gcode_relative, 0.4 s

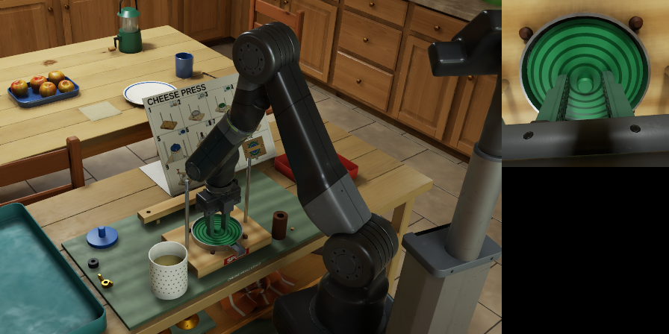R 467 139 68, 0 0 -100, 24 -97 0, 36. Base. Camera -659 626 1044, 75 -38 -54, -42 -91 6

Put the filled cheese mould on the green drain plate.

G91 G1 X-17.2 Y-3.7 Z35.9 A-0.1 B0.1 C0.0 S75.6
